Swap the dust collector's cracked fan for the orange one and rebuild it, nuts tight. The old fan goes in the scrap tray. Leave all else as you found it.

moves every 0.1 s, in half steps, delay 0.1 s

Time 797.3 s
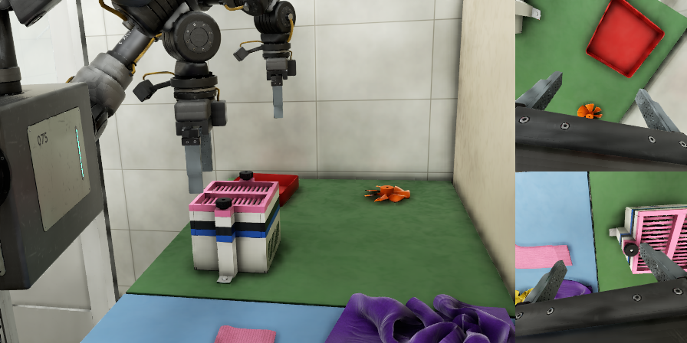C515 R475557447500600500503500600110e437457399 L510549558500600500503500600110e451479580

hold
R500496500 L500496500
R500484500e500484500 L500484500e500484500
R500468500e500468500 L500468500e500468500
R500454500e500456500 L499452498e499454498
R500444500e495452497 L499444498e498450494
R500448500e496452499 L500448500e499452496
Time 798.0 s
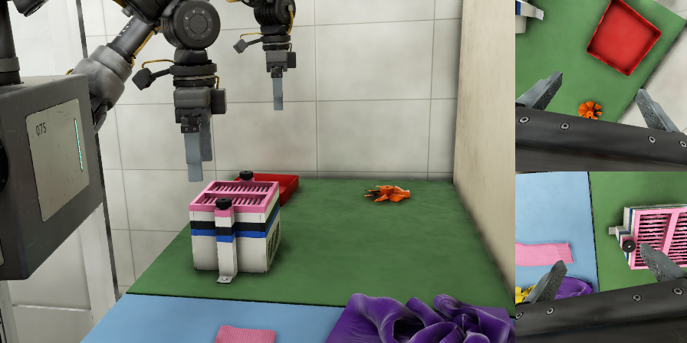C515 R475550447500600500503500600110e436450398 L510542558500600500503500600110e451470579

R500452500e498454499 L500452500e500454500
R500458500e500456500 L501456502e501456502
R500456500e500456500 L501456502e500456500
R500456500e500456500 L500456500e500456500
R500456500e500456500 L499456498e500456500
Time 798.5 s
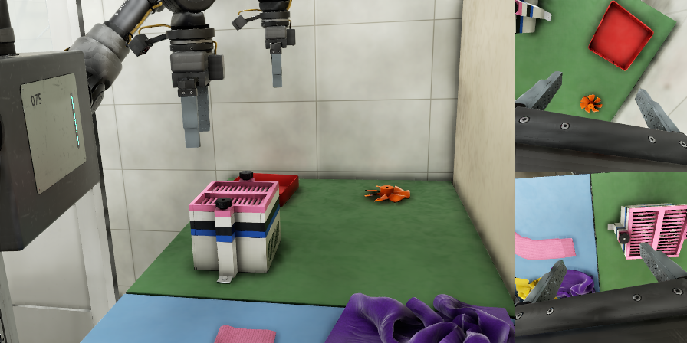C515 R475537447500600500503500600110e436438398 L510530558500600500503500600110e451459579

R500458500e502456499 L499458498e501456502
R500464500e504458501 L500464500e502460506
R500476500e507466502 L501476502e502468508
hold
L500500500
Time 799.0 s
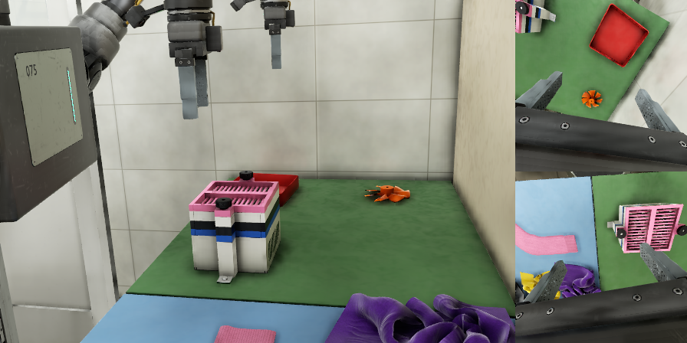C515 R475529447500600500503500600110e437430399 L510522558500600500503500600110e451451579

hold
hold
hold
R501506504500540500460e537520477 L494508487500540500460
R502516508500580500460e558534470 L491518474500582500460
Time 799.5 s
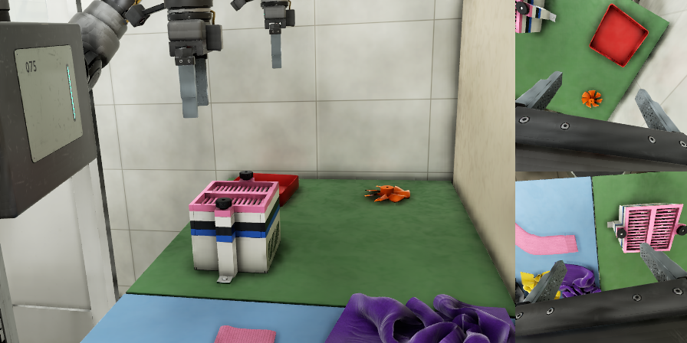C515 R475529447500600500506500600110e439431397 L510522558500600500506500600110e451451580

R506522507500602500460e551530482 L490524465500608500460
R506522507500606500460e532520497 L489524461500618500460
R503520510500606500460e526516503 L486524462500620500460
R501520510500606500469e526516503 L482524465500620500472e504502499
R505520509500606500500e524516504 L484524465500620500500e509510504
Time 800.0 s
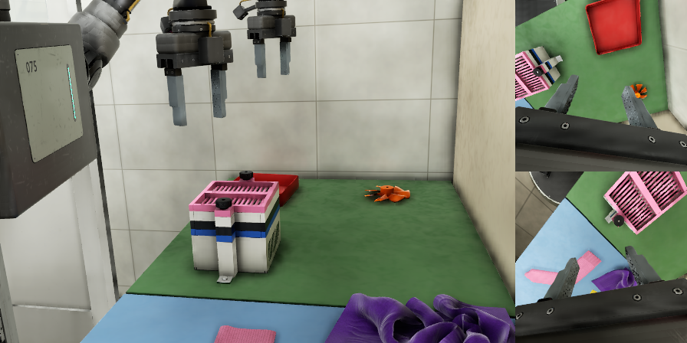C515 R476534449500600500574500567070e448436395 L507527550500600500579500562059e451449578

R507520509500606500500 L488526464498620501500e511512503
R507520509500606500500 L490528463498620501500e515514502
R505520509500606500500 L487526462500622500500e514510498
R503520510500604500500 L486524462500620500500e518512497
R502520508500604500500 L486524462500620500500e518514497
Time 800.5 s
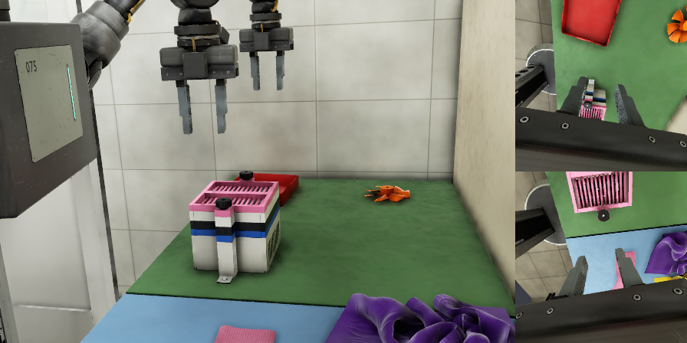C515 R477539451500600500598500481042e454440397 L504534541500600500592500462042e454452578

R504520507500606500500 L487526462500620500500e515508494
R505520509500606500500 L487526462500620500500e514506490
R505520509500606500500 L486526462500620500500e519514493
R505522509500606500500 L486526462500622500500e521514492
R505522509500606500500 L486526464500622500500e517506485
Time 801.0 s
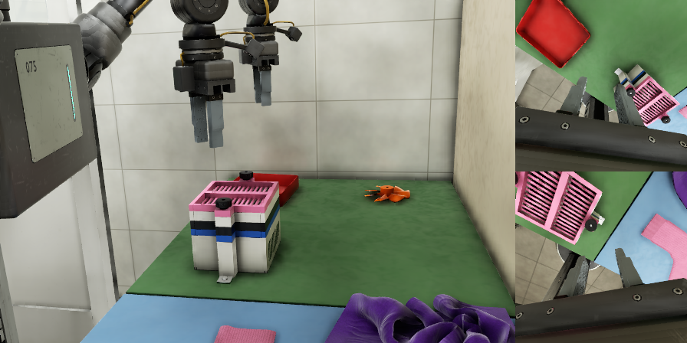C515 R478544454500600500545500411042e460445398 L500540532500600500514500401042e459455576

R505520509500606500500 L488524464498620501500e513498480
R504520507500606500500 L486524462498620501500e513498478
R505520509500606500500 L487524462500620500500e516498475
R505520509500606500500 L487526462500620500500e517500472
R505520509500604500500 L488526464500620500500e515500473
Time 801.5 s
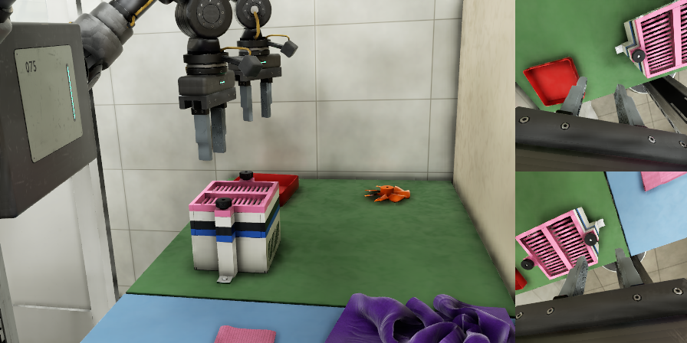C515 R479550456500600500448500415042e467452400 L497547521500600500415500448042e464455569

R504522507498606501500 L486526462500622500500e515500471
R503522510500606500500 L486526462500620500500e516500469
R503520510500606500500 L486526462498620501500e516500469
R505520509500606500500 L486526462498620501500
R505520509500604500500 L488526464500620500500
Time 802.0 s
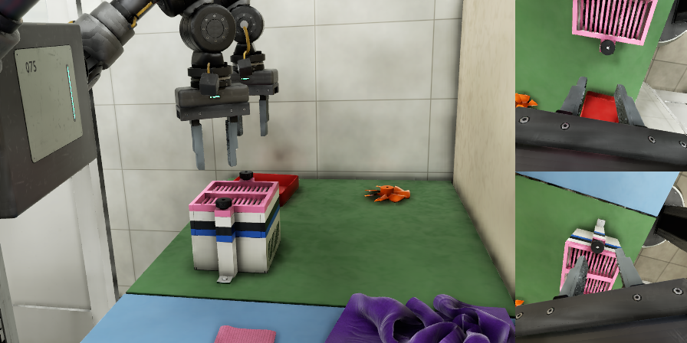C515 R480555458500600500402500481042e471457402 L494554513500600500408500539042e467455563

R505520509500604500500 L488524464500618500500
R504520507500604500500e517524508 L488524464500612500500e515502463
R504520507500598500500e512522507 L489520468500600500500e511500466
R502512506500562500500 L493512481500564500500e507500479
R501504502500526500500 Le502500493
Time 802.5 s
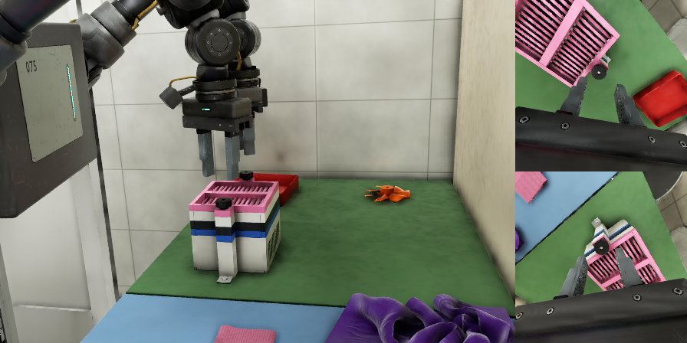C515 R481560460500600500428500569042e476465404 L490560503500600500487500599042e471456553

hold
R500500500
hold
R500508500 L500508500
R500520500 L500520500
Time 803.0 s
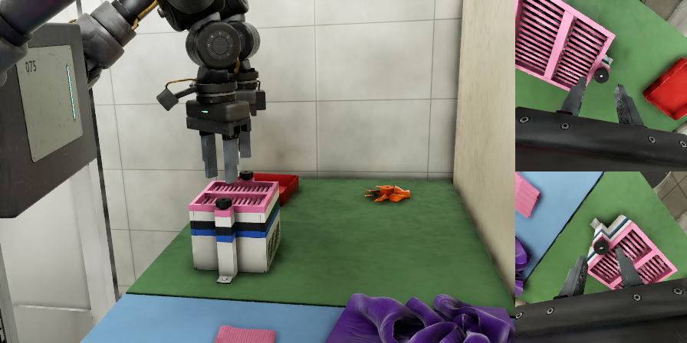C515 R481560460500600500431500573042e476465404 L490560503500600500493500600042e471456553

R500536500 L501536502
R500548500 L501550502
R500548500 L500550500
R500538500 L500538500
R500524500 L500522500
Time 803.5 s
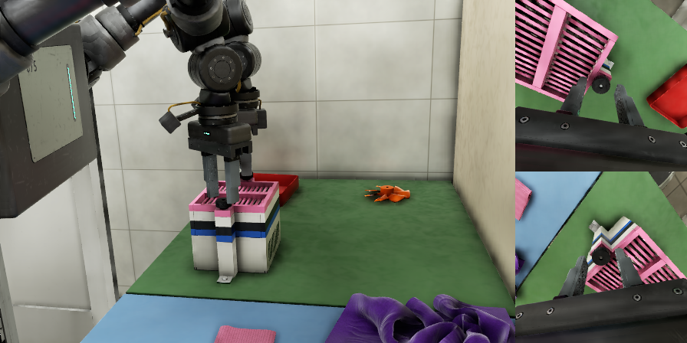C515 R481571461500600500431500573042e480472406 L490571503500600500493500600042e477463551

R500512500 L500510500
R500504500 L500504500
hold
hold
R500500500500500500460 L500500500500500500460
R500498500500500500460 L500500500500500500460
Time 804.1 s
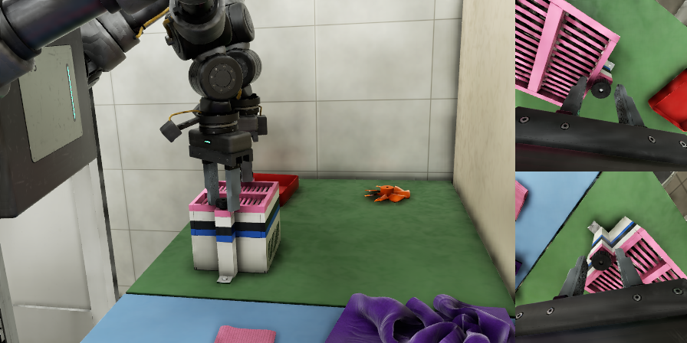C515 R481573461500600500431500573042e481473406 L490573503500600500493500600042e478464551

R500500500500500500460 L500500500500500500460
R500500500500500500463 L500500500500500500460
hold
hold
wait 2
R500500500500452500500e495488504 L500500500500452500500
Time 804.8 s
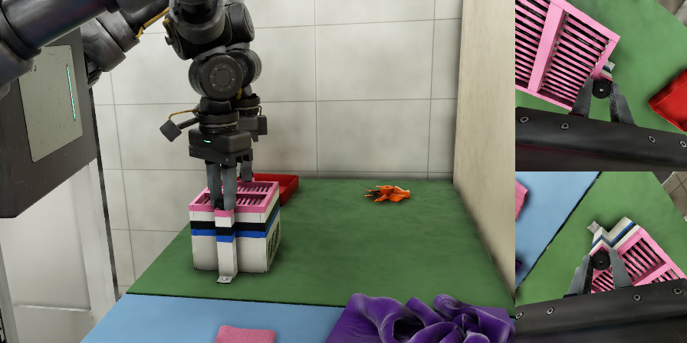C515 R481573461500600500431500573025e481473406 L490573503500600500492500600025e478464551

R500500500500402500500 L500500500500404500500e509522516
R500500500500376500500 L500500500500378500500
R500500500500374500500 L500500500500374500500
R500500500500372500500e490482509 L500500500500372500500
R498500501500372500500 L500500500500372500500
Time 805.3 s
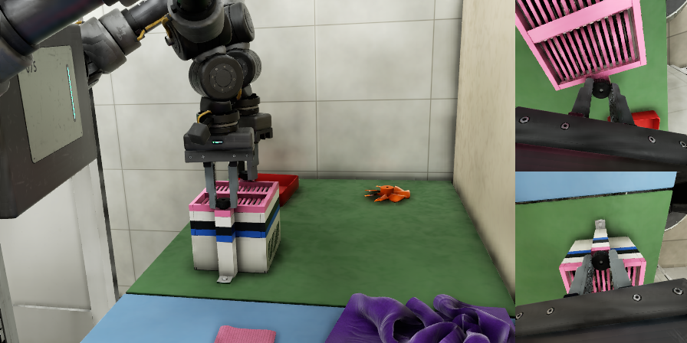C515 R481573461500600500400500495024e479471407 L490573503500600500420500559024e480468554

R498500501500374500500 L500500500500372500500e504506505
R498500501500372500500 L500500500500372500500
R498500501500372500500e489480511 L500500500500372500500
R498500501500372500500 L500500500500372500500
R498500501500372500500 L500500500500372500500e501504504
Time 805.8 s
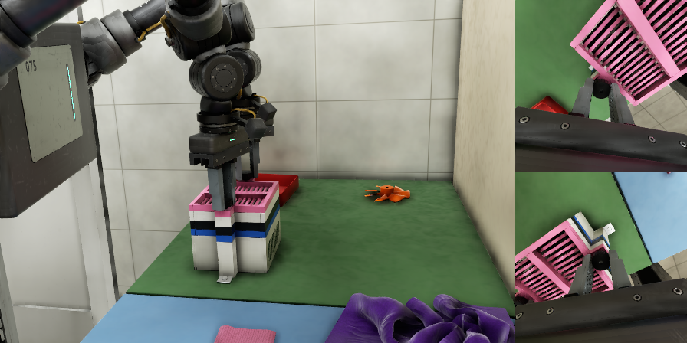C515 R482572461500600500459500409024e477466410 L490573503500600500411500455024e481471555

R498500499500372500500 L500500500500374500500
R498500499500372500500e487482512 L500500500500374500500
R498500499500374500500 L500500500500374500500
R498500499500374500500 L500500500500372500500e501504504
R498500499500372500500e487484512 L500500500500372500500
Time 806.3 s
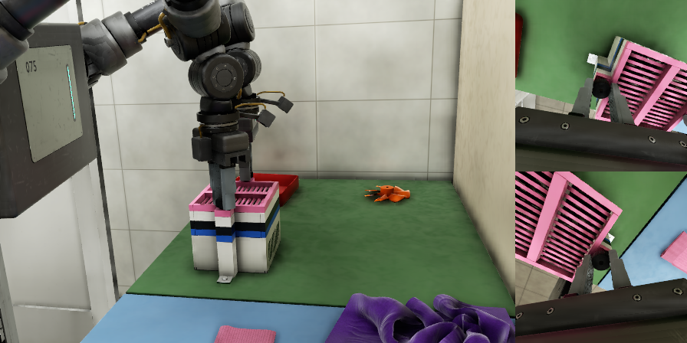C515 R482572461500600500571500430024e473462413 L490572503500600500511500401024e481473556

R498500499500372500500 L500500500500372500500
R498500499500372500500e487484512 L500500500500372500500
R498500499500372500500 L500500500500372500500
R499500498501372502500e499500498 L500500500500372500500e503506503
R499500498500374500500 L500500500500374500500
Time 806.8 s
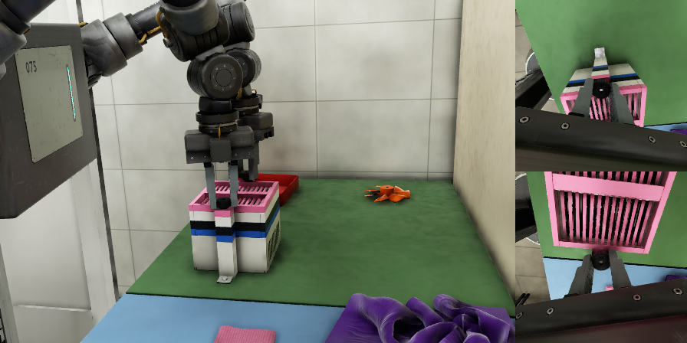C515 R481572461500600500595500533024e471459416 L490572503500600500594500465024e482475557

R499500498500374500500 L500500500500372500500
R499500498498372501500e502500499 L500500500500372500500e501506504
R499500498498372501500 L500500500500374500500
R499500498500372500500 L500500500500372500500
R499500498500382500500 L500500500500382500500e501504504
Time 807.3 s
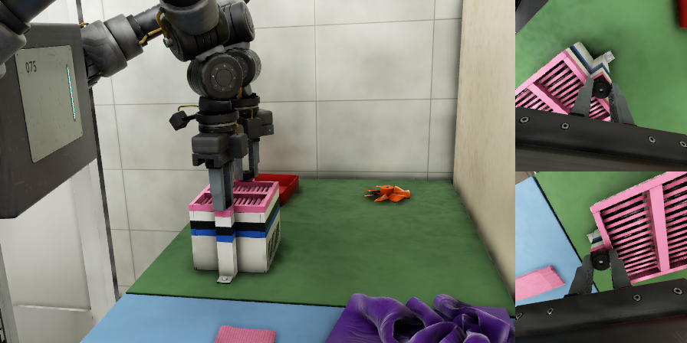C515 R481572461500600500524500597024e471459416 L490572503500600500580500560024e482476558

R499500498498422501500 L500500500500422500500
R499500498500466500500 L500500500500466500500
hold
hold
R500500500500508500510 L500500500500508500510
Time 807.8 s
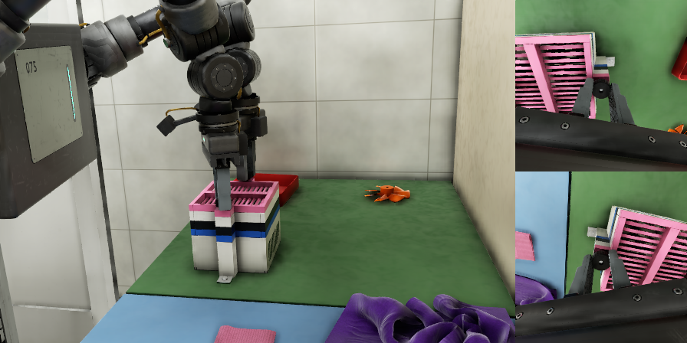C515 R481572461500600500479500598024e469457417 L490572503500600500545500589024e483477558

R500500500500522500500 L500500500500522500500
R500500500500562500500 L500500500500562500500
R500500500500602500500 L500500500500600500500e498492499
R500500500500622500500 L500500500500622500500
R500500500500628500500 L499498498500628500500
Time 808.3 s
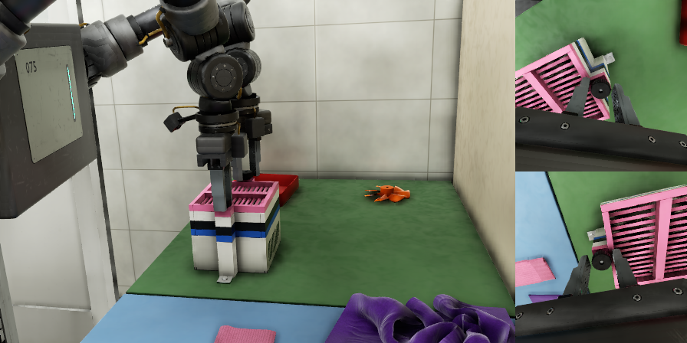C515 R481572461500600500538500592034e471460414 L491572503500600500588500548034e482476558

R500500500500628500500e512512491 L498500499500630500500e497490497
R500500500500628500500 L500500500500628500500
R500500500500628500500 L501500502500628500500
R500500500500628500500 L500500500500628500500e497492497
R500500500500628500500 L500500500500628500500
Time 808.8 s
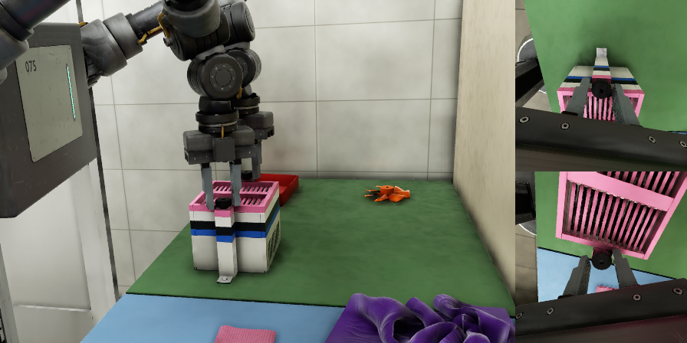C515 R481572461500600500600500506034e475464411 L490572503500600500581500442034e482474557

R500500500500628500500e508512492 L500500500499628498500
R500500500500628500500 L500500500499628498500
R500500500500628500500 L500500500500628500500e496488493
R500500500500628500500 L500500500500628500500
R500500500500628500500e509514493 L500498500500628500500
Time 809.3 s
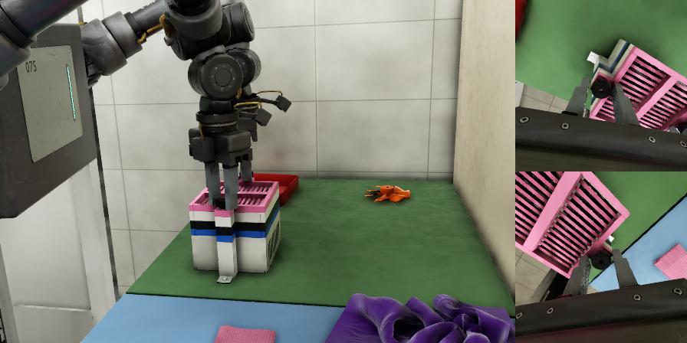C515 R481572461500600500559500419034e477467409 L490572503500600500495500400034e481473557

R500500500500628500500 L499498498500630500500
R500500500500628500500 L500500500500628500500e496490493
R498500501500628500500 L500500500500628500500
R499500498500628500500e509514493 L500500500500628500500
R500500500500630500500 L499500498500630500500
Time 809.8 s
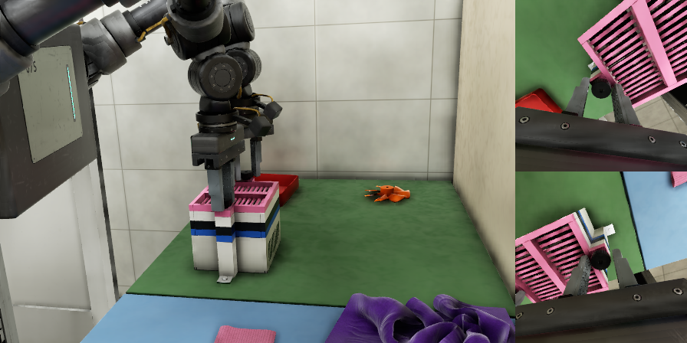C515 R481572461500600500454500411034e479471407 L490572503500600500408500460034e480470555

R500500500500628500500 L500500500500628500500
R500500500500628500500e507516496 L501500502500628500500e495490495
R500500500500628500500 L500500500500628500500
R498500501501628502500 L498500501500628500500
R500500500501620502500e507514494 L498500501500620500500e497492497
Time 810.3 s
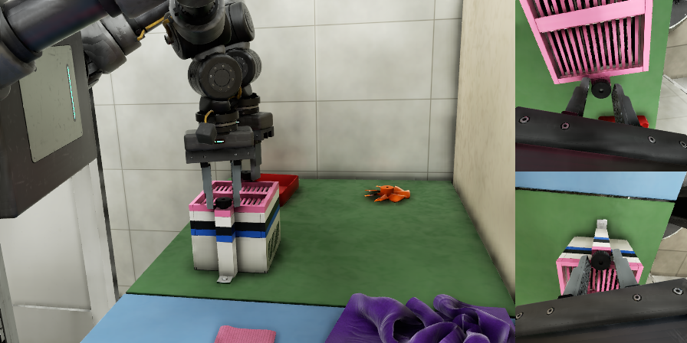C515 R481572461500600500400500502034e481475405 L490572503500600500424500565034e480468554

R500500500500580500500 L500500500500580500500
R500500500
R498500501500506500500
R500500500
hold
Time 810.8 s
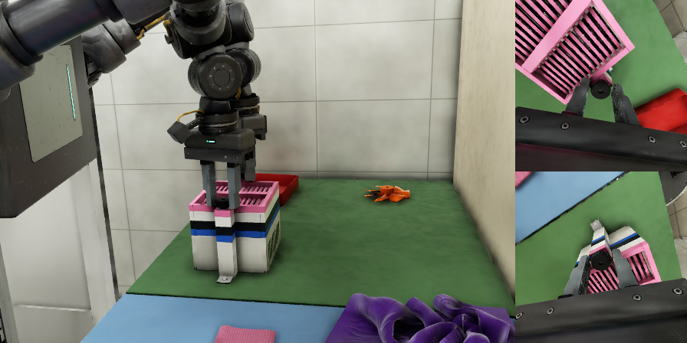C515 R481572461500600500412500547034e482477405 L490572503500600500461500592034e479467553

R500500500500496500466 L502500499500496500466
R500500500500488500500 L502500499500488500500
R500500500500460500500 L501500502500460500500
R500500500500418500500 L500500500498418501500
R500500500500386500500e491484507 L500498500500386500500e502504506
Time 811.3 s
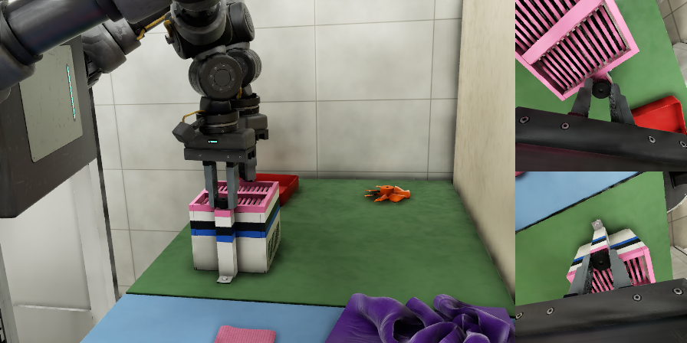C515 R481572461500600500404500529025e482477405 L490572503500600500444500583025e480468554

R500500500500374500500 L500498500500374500500
R500500500500372500500 L500498500500372500500e501504504
R500500500500372500500 L500500500500372500500
R500500500500370500500e490480509 L500500500500370500500
R500500500500370500500 L500500500500370500500
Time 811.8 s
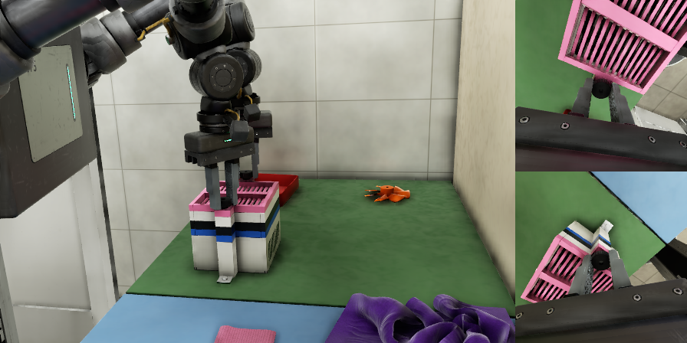C515 R482572461500600500438500421024e480472407 L490572503500600500402500478025e480470555

R498500501500372500500 L500498500500372500500e501504504
R498500499500372500500 L500498500500372500500
R498500499500372500500e488482509 L500498500500372500500
R498500499500372500500 L500500500500372500500
R498500499500372500500 L500500500500372500500e501504504
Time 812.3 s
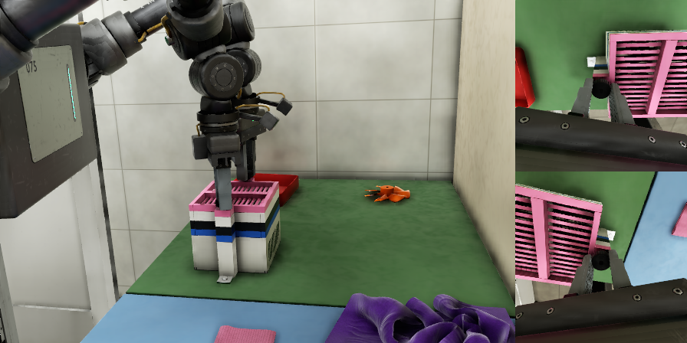C515 R482572461500600500533500406024e478468408 L490572503500600500466500406025e481472556

R499500498500372500500 L500500500500374500500
R499500498500372500500e488480509 L500500500500372500500
R499500498500372500500 L500498500500370500500
R499500498500372500500 L500498500500372500500e502506501
R499500498500372500500 L500500500500372500500
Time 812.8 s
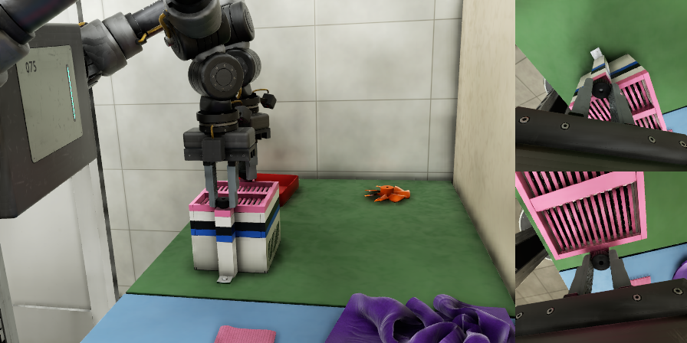C515 R481572461500600500599500487024e475464411 L490572503500600500569500428025e482474557

R499500498500372500500e487482512 L500500500500372500500e502506506
R499500498500372500500 L500500500498372501500
R499500498500372500500 L500500500498372501500e501506504
R499500498500372500500 L500500500500372500500
R499500498500372500500e485484514 L500498500501372502500
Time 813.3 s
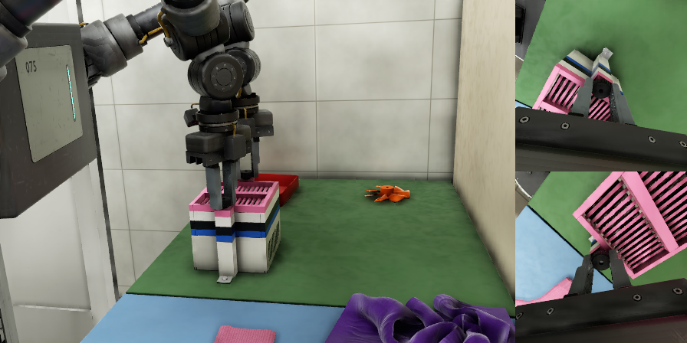C515 R481572461500600500555500583024e472460414 L490572503501600499596500529025e482476558

R499500498500372500500 L500498500501370502500
R499500498500398500500 L500498500500398500500
R500500500500444500500 L500500500500446500500e501500502
hold
L500500500500498500500
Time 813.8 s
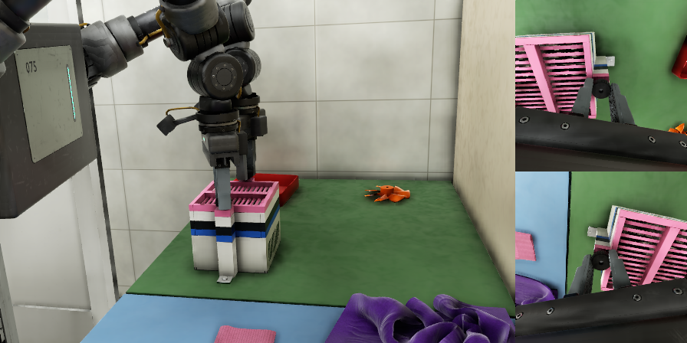C515 R481572461500600500479500598024e470458417 L490572503500600500546500589025e483477559

hold
R500500500500502500510 L500500500500500500510
R500500500500508500500 L500500500500508500509
R500500500500522500500 L500500500500522500500
R500500500500562500500 L500500500500560500500
R502500499500600500500e508508490 L500500500500600500500e498492499
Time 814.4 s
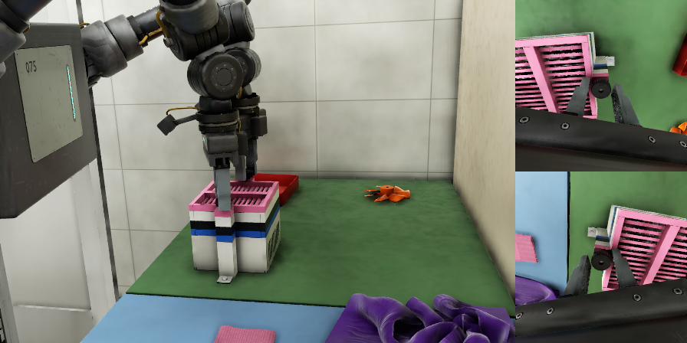C515 R481572461500600500485500599034e470458416 L491572503500600500551500586034e483477559

R502500499500622500500 L500500500500622500500
R500500500500628500500 L500498500500628500500
R498500501500630500500e513514486 L500500500500630500500e497490497
R499500498500628500500 L500500500500630500500
R499500498500628500500 L500500500500628500500
